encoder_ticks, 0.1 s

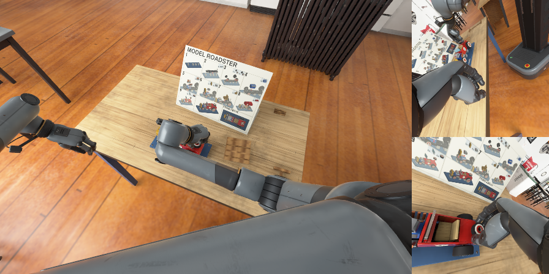R joints 20 6 -51 85 -15 -108 112, 497 -63 93, 0 1 -100, 46 -89 -1, 28, tips 17 21 124, 25 65 125, 6 66 125, -14 42 56. L joints 44 55 -50 54 112 -82 -106, 548 387 104, -1 1 -100, 17 98 1, 11, tips 17 -41 123, 25 -68 125, 6 -68 125, -14 -43 56. Torso joints 795. Base. Head -13 58. Camera 118 -17 735, 52 -12 -85, -22 -98 0
2274,2116,1471,3015,1881,824,3324,28,17,21,124,25,65,125,6,66,125,-14,42,56,2546,2676,1476,2658,3325,1119,847,11,17,-41,123,25,-68,125,6,-68,125,-14,-43,56,795,0,0,2048,1905,2704

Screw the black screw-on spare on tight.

2275,2114,1468,3014,1881,821,3322,14,17,27,123,25,61,124,6,62,124,-14,43,56,2546,2676,1477,2656,3325,1118,846,11,17,-41,123,26,-67,125,6,-68,125,-13,-42,56,795,0,0,2048,1907,2704
